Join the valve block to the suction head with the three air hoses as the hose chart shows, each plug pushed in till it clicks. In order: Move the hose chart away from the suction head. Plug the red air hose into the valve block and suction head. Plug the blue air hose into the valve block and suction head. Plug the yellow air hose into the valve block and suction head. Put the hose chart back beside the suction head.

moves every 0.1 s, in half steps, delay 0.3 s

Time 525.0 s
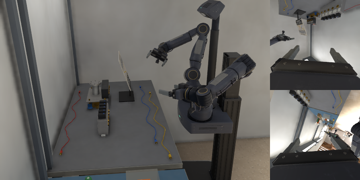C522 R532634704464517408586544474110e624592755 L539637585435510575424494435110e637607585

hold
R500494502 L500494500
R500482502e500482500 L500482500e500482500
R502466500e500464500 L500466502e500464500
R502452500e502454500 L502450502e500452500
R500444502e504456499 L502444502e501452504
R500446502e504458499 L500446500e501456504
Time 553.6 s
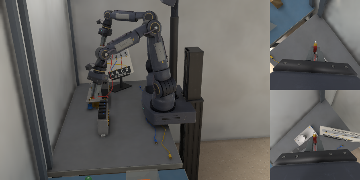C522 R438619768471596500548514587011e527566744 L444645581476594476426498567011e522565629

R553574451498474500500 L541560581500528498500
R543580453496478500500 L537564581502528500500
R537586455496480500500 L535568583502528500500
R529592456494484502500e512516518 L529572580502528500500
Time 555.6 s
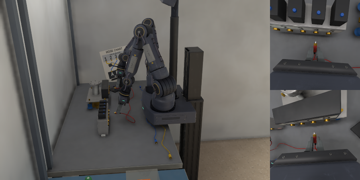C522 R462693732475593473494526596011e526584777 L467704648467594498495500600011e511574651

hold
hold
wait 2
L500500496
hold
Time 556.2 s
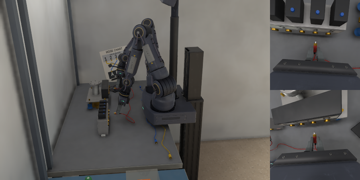C522 R461693732475593473494526596011e525585777 L467704648467594498495500600011e510575651

hold
hold
R488500498 L494500496
R476502496 L484502492
R470500494 L478502492
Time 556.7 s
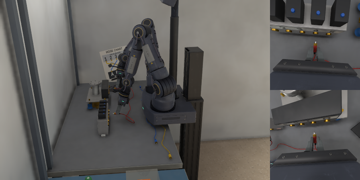C522 R461693732475593473494526596011e525585777 L466705648467594498495500600011e509575651

R474498496 L478500494
R480498498 L480500496
R486498498 L484500498
R484496496 L484498498
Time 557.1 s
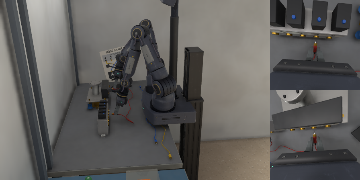C522 R456693731475593473494526596011e521587779 L463705647467594498495500600011e507575650

R480496496 L480498498
R478496496e490512510 L476498498
R474496498e492516512 L472498498
R472496498e492512510 L468498497
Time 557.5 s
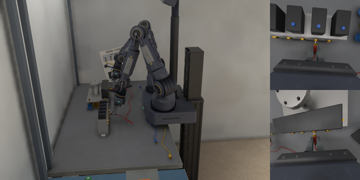C522 R454693731476593473495526596011e518589780 L460705647468595498495500600011e505576649

R468496495e492508504 L464498495
R470496496e492504502 L462498495
R472496496e496502500 L462498495
Re498498500
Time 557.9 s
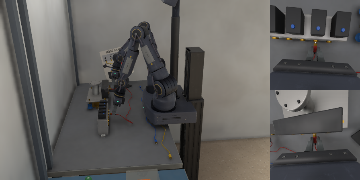C522 R452693731477594473495526596011e516591782 L460705647470595498495501600011e504576648

R472496498500502510500
hold
hold
R482498498 L478500498
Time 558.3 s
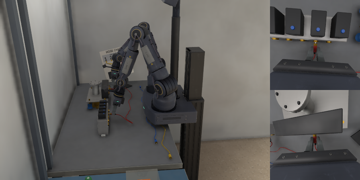C522 R452693731478594474495526596011e515592783 L460705647471596498496500600011e503576647

R494498498 L494500498
R500498498 L500500498
R504498498 L504498498
R504498498 L506498498
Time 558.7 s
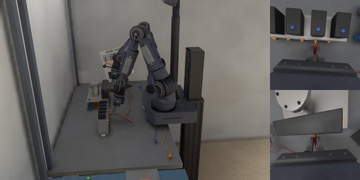C522 R452693731477594474495526596011e515592782 L460705647470595498495500600011e503576647

R504498498500500502500
hold
hold
hold
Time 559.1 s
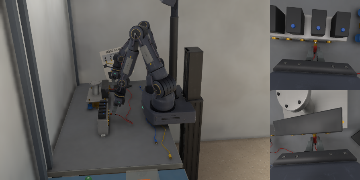C522 R452693731475593474495526597011e518590781 L460705647467594498495500600011e505576649

L514498498
L522498500
L530498500500498496500
L528500500502498492500
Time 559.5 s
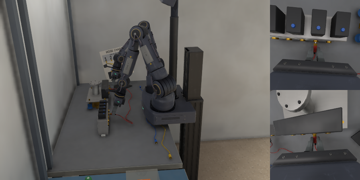C522 R452693731474593474495526596011e518590781 L460705647466594498495500600011e505576649

L526502500502498490500
L524502500502500490500
L516500500500500494500
L510498498
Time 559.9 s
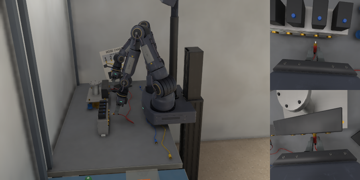C522 R452693731474593474494526596011e518590781 L465705647470595498494500600011e507575649

L506498498
hold
hold
L490496498
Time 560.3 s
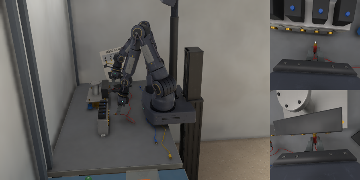C522 R452693731474593474494526596011e518590781 L467705647473596498493500600011e508574649

L476494498
L472496496
L476498496
L480498496
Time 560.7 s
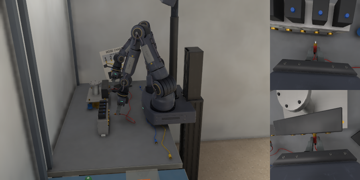C522 R452693731474593474494526596011e518590781 L466705647473596498493500600011e508574648

L482498498
L486498498
L482500496500500500500
L478498496
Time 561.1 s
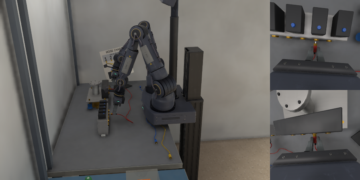C522 R452693731474593474494526596011e518590781 L461704647474596498494500600011e505575647

L476498496
L474498496
L472498496
L472498496
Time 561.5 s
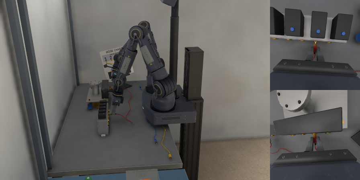C522 R452693731474593474494526596011e518590781 L460704647476597498494500600011e504575646

hold
hold
L484500498
L494500498
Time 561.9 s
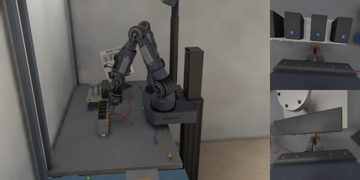C522 R452693731474593474494526596011e518590781 L459704647478597499494500600011e503575645

L500500498
L504500498
hold
L506498498
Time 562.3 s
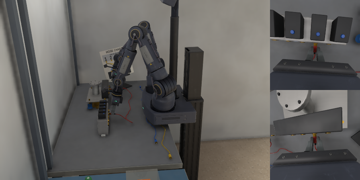C522 R452693731474593474495526596011e518590781 L459704647476597498494500600011e503575646

hold
hold
R502498498500500500521 L502498498500500500521
R498498498 L498498498
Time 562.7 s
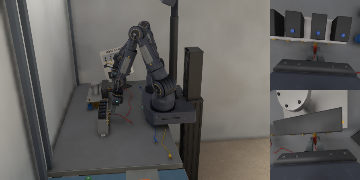C522 R452693731474593474494526596011e518590781 L459704647474597498494500600011e504575647

hold
hold
hold
R502494500 L502496498
R508480504 L510482498
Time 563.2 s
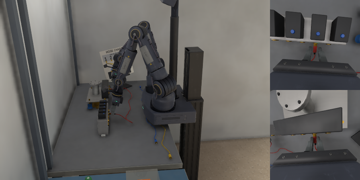C522 R452693731474593474495526596014e518590781 L458704647474597498494500600029e504575646

R514462510502502500500 L520464498500498500500
R514440518502508498500 L524444492500492500500
R506422526504514496500 L526430486500486500500
R492412530506524494500 L526428478498476500500
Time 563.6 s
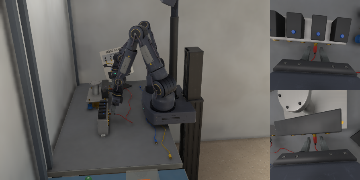C522 R452692732474593474495526596032e519589781 L459703647474597498494500600032e505574646

R479412532508530492500 L524436472498468500500
R471422534508534492500 L519444468498464500500
R469436534508536494500 L513450464498464500500
R473456538506534496500 L497452464498466500500
